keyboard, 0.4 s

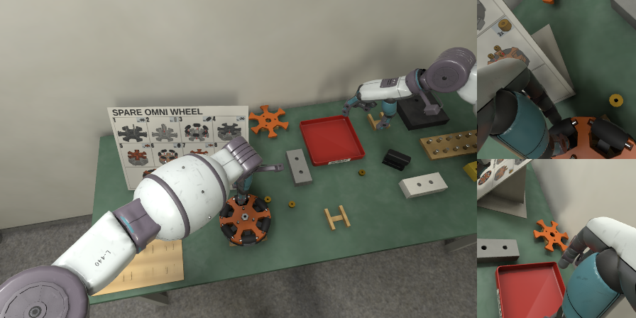R 357 695 548, -1 100 1, -87 -1 49, 56, tips 22 6 153, 21 110 154, 9 54 92. L -21 825 358, -3 91 -40, 18 -39 -90, 6, tips 22 -40 153, 24 -78 154, 9 -56 79. Base. Camera 1687, -3 86 51, 100 3 0

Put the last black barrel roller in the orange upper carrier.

R> x1 L> r13 x6
